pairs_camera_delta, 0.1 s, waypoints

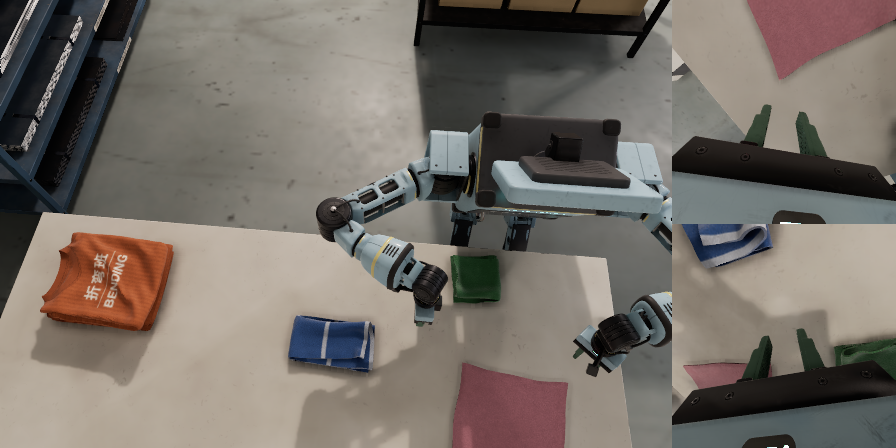R 238 259 1504, 2 54 84, 11 -84 53, 36. L 674 371 1443, 0 54 84, -64 -64 42, 36. Base. Camera 2418, -3 -46 -89

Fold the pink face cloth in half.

R: position x=+41 y=+36 z=+1 rotation rx=-0.1 ry=-0.1 rz=-0.1 | L: position x=-7 y=+18 z=+10 rotation rx=+0.6 ry=+7.7 rz=+12.2
